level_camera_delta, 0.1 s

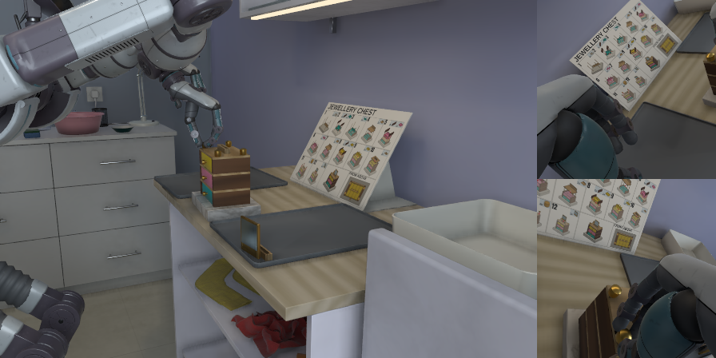R -180 205 1334, 2 100 -4, 98 -3 -18, 5, tips 16 45 152, 34 71 154, 9 70 153. L -272 118 1597, 5 100 0, -100 5 8, 28, tips 22 -34 153, 34 -83 155, 9 -82 154. Base. Camera 388, 0 23 97, 100 0 0

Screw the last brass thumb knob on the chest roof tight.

R500499501498532499495t509519493i498491497m499492496 L500500500500500500501t500500500i500500500m500500500 B500500500
